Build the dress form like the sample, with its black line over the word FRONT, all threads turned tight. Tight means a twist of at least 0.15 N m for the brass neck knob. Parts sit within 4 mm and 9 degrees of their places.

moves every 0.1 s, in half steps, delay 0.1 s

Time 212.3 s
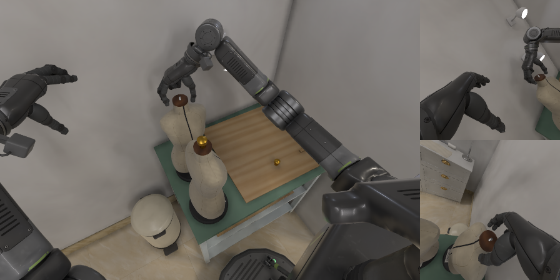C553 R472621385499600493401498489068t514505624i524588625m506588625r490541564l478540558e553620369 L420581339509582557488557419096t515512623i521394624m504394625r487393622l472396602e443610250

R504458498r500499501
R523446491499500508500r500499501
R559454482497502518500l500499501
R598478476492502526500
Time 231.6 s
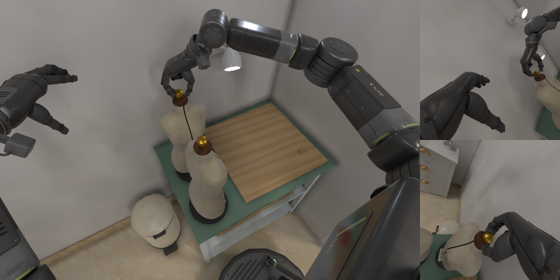C553 R474613385497600501400497497030t516525624i524570626m506570625r490542559l478541553e575583374 L420581339509582557488557419096t515512623i521394624m504394625r487393622l472396602e443602241

R502498502500410500500l500499501
R502498498500434500500
hold
hold
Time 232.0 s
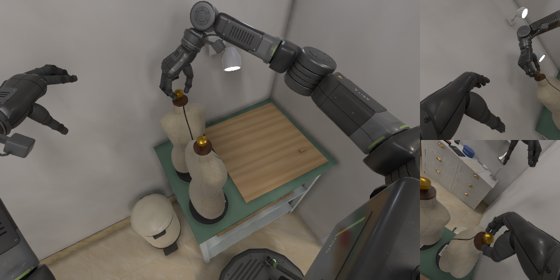C553 R473613386496600499415496447029t516525624i524569625m506569625r490541560l478540554e562586369 L420581339509582557488557419096t515512623i521394624m504394625r487393622l472396602e443602241

R506496500502500500500r500500502l501500502
Rt500499501m500501500
Rt499499501i500499500r500499506l501499505
R500498500500502500500t499503501i500495500
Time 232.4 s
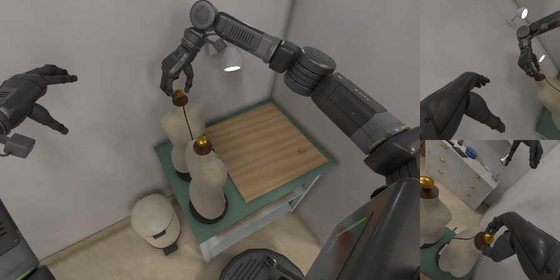C553 R474613386496600499416496447030t516525624i524569625m506570625r490541562l479540556e561585369 L420581339509582557488557419096t515512623i521394624m504394625r487393622l472396602e443602241

R496496502500504500500t500501500i500499500
R496496502500508500500t500506498i500497499m500497499r500499500l501500500e498492496
R500498500500510500500t501512496i499495498m500494498r500500497l500500497
R504498500500532500500t501516495i499492497m500492497
